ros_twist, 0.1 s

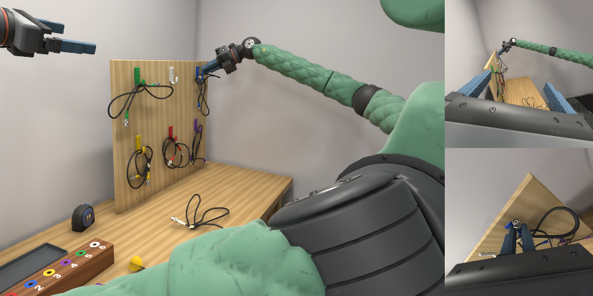R 1054 -418 456, 70 55 -46, 17 -75 -64, 12. L 708 242 538, 18 -98 -7, -94 -15 -31, 110. Base. Camera -21 514 522, 69 -67 -27, -69 -72 5

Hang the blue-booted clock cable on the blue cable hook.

right_twist: {linear: {x: -0.001, y: 0.001, z: -0.005}, angular: {x: 0.00, y: 0.00, z: 0.00}}
right_gripper: {position: 0.000}
left_twist: {linear: {x: 0.000, y: 0.000, z: 0.000}, angular: {x: 0.00, y: 0.00, z: 0.00}}
left_gripper: {position: 0.110}
cmd_vel: {linear: {x: 0.000, y: 0.000}, angular: {z: 0.00}}
